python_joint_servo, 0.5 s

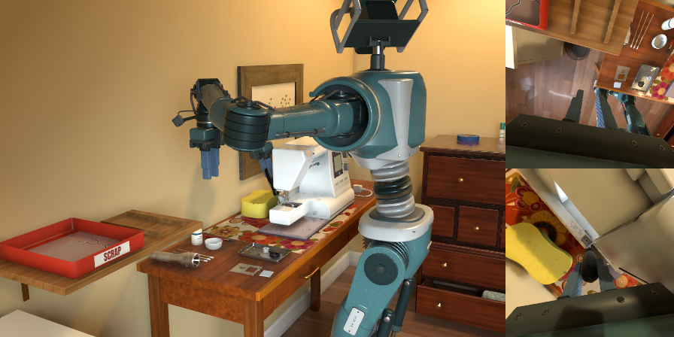R joints 81 36 -93 64 -92 98 -35, 517 -303 949, -29 -15 -95, -87 46 20, 25. L joints 91 77 -79 123 96 -99 46, 359 328 1095, 1 0 -100, 1 -100 0, 24. Torso joints 470. Base. Camera -365 1397 1382, 48 -85 -21, -87 -49 -2
right.servo_j([1.412, 0.628, -1.623, 1.117, -1.613, 1.717, -0.613])
right.gripper.move(0.025)
left.servo_j([1.584, 1.348, -1.379, 2.140, 1.684, -1.734, 0.808])
left.gripper.move(0.024)
torso.move(0.470)
base.move(0.000, 0.000, 0.000)

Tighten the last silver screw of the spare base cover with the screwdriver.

right.servo_j([1.431, 0.617, -1.656, 1.104, -1.596, 1.706, -1.722])
right.gripper.move(0.000)
left.servo_j([1.585, 1.348, -1.378, 2.139, 1.685, -1.736, 0.808])
left.gripper.move(0.025)
